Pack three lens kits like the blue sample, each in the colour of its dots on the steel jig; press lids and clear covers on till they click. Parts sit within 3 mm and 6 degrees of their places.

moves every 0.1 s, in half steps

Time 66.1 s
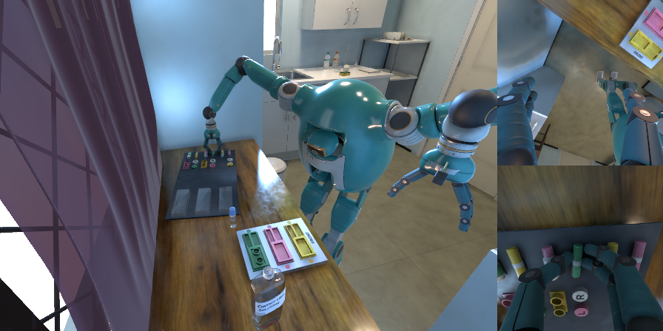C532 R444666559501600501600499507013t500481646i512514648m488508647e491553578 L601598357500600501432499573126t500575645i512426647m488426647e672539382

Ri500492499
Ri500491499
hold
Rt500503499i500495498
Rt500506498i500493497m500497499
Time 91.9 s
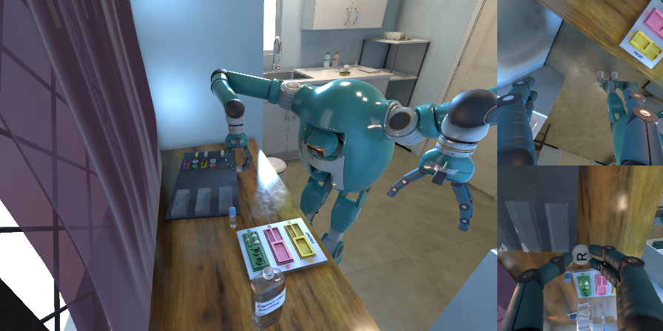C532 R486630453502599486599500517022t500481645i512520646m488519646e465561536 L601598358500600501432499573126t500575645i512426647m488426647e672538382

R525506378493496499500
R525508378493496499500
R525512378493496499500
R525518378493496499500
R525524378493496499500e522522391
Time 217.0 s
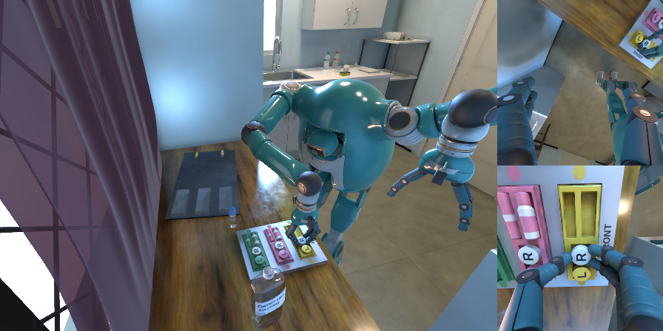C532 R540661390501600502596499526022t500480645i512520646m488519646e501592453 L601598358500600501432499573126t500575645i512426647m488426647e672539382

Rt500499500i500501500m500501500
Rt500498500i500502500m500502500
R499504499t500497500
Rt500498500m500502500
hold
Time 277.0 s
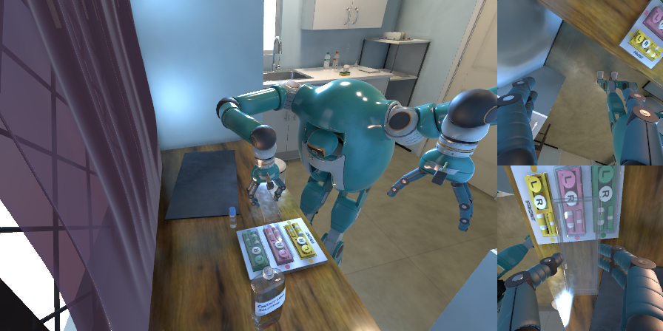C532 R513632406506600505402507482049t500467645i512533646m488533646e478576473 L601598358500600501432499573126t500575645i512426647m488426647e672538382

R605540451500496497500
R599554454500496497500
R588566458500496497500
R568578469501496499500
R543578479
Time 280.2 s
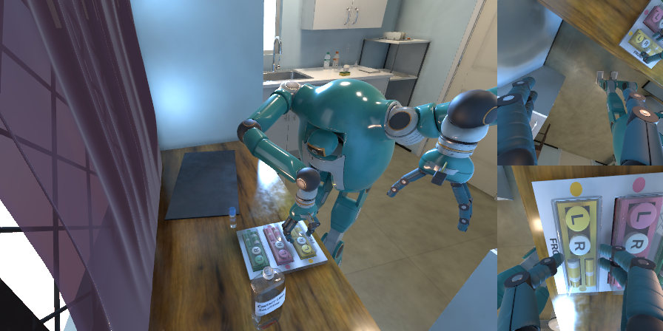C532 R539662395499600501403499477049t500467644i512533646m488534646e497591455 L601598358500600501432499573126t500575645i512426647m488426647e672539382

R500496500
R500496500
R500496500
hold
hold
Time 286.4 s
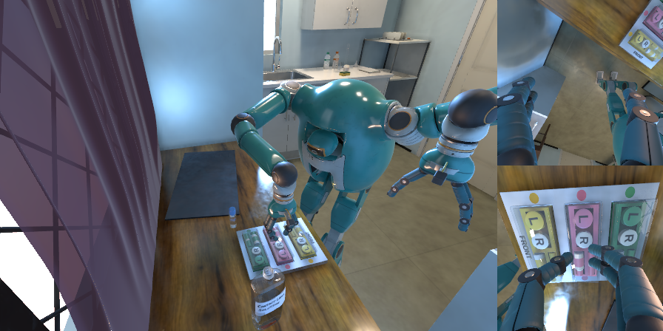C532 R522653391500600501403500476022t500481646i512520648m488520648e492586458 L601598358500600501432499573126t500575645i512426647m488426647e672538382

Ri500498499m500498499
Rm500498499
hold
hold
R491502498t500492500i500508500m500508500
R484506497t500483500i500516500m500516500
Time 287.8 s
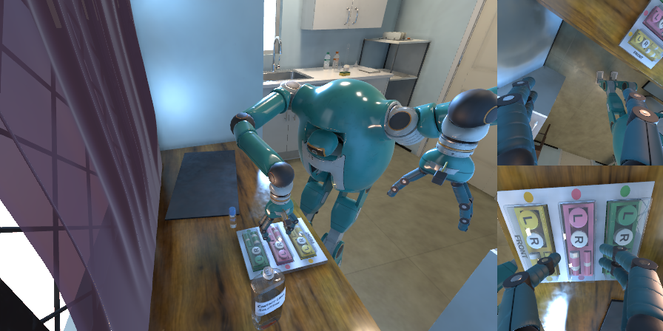C532 R520653390500600501403500476058t500462646i512536647m488537647e491586459 L601598358500600501432499573126t500575645i512426647m488426647e672538382

R500512500
R499522499
R499524499
R500516500
R500510500
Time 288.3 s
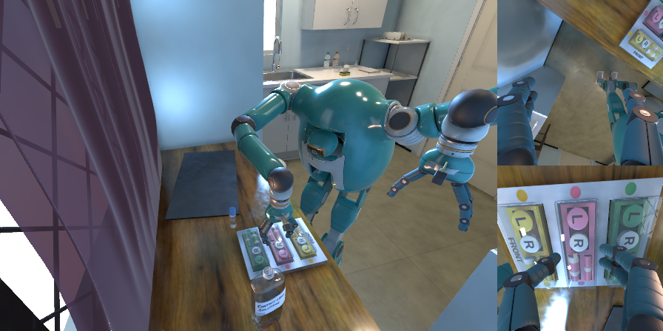C532 R519658390500600501403501476058t500462646i512536647m488537647e492589459 L601598358500600501432499573126t500575645i512426647m488426647e672538382

R503504500
R504502501
R506500502
R506500502
R506500500
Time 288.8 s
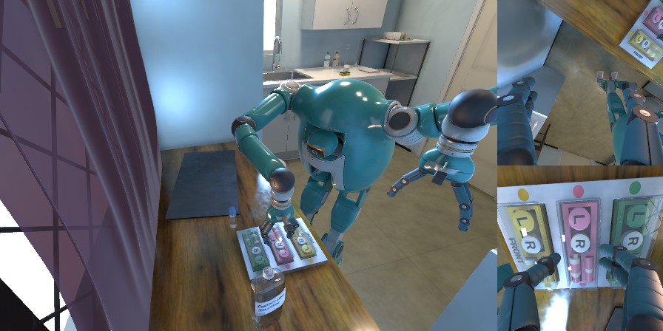C532 R520658391500600501403500476058t500462646i512537647m488537647e492589459 L601598358500600501432499573126t500575645i512426647m488426647e672538382

R503500500
hold
R499494499
R496490499
R493480499
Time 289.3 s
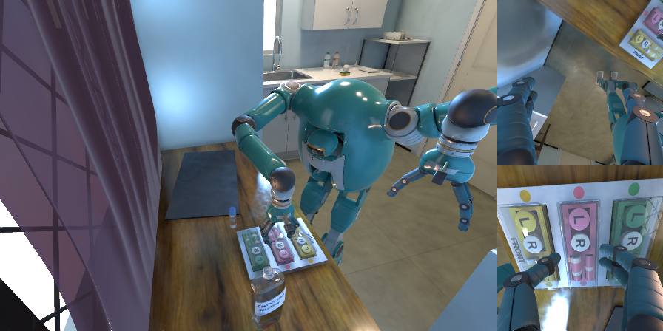C532 R520657390500600501403501476058t500462646i512537647m488537647e492588459 L601598358500600501432499573126t500575645i512426647m488426647e672538382

R493476499
R496480499
hold
R500498500
hold
hold
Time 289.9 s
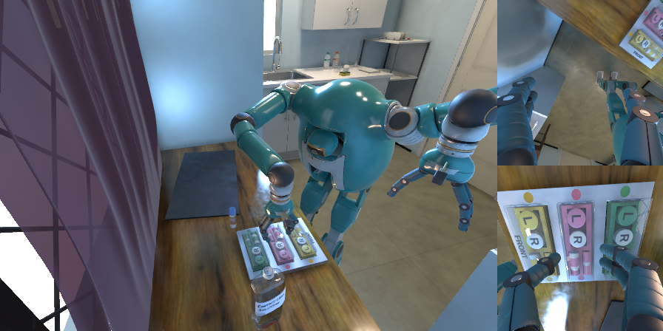C532 R520653390500600501403501476058t500462646i512537647m488537647e492586459 L601598358500600501432499573126t500575645i512426647m488426647e672538382

R502476494t500492500i500508500m500508500
R505448488t500483500i500517500m500516500
R510418477t500481500i500520500m500519500
R515400468
R516404466
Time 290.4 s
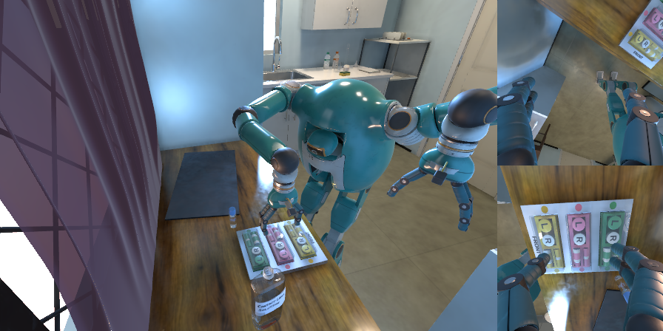C532 R522637386501600501403501476095t500443646i512556647m488555647e495577455 L601598358500600501432499573126t500575645i512426647m488426647e672538382

R517428469
R509468481
R502502491
R500514497
R501508499
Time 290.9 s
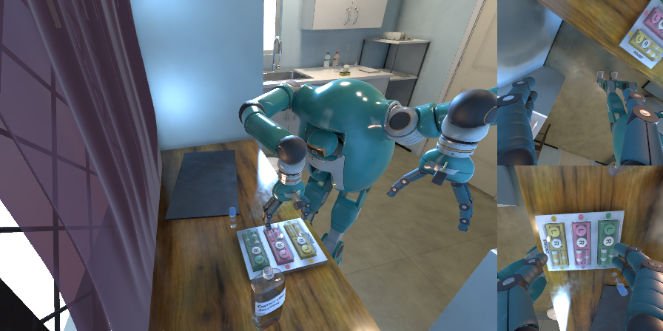C532 R524629381501600501403501476099t500441646i512558647m488557647e500573452 L601598358500600501432499573126t500575645i512426647m488426647e672538382

hold
hold
hold
hold
hold
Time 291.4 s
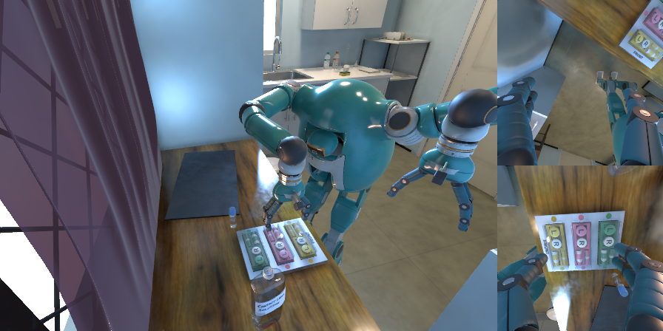C532 R524629381501600501403501476099t500441646i512558647m488557647e500573452 L601598358500600501432499573126t500575645i512426647m488426647e672538382

hold
hold
hold
hold
hold
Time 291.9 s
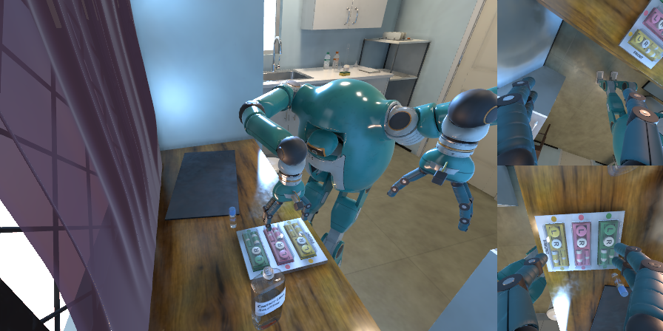C532 R524629381501600501403501476099t500441646i512558647m488557647e500573452 L601598358500600501432499573126t500575645i512426647m488426647e672538382

done
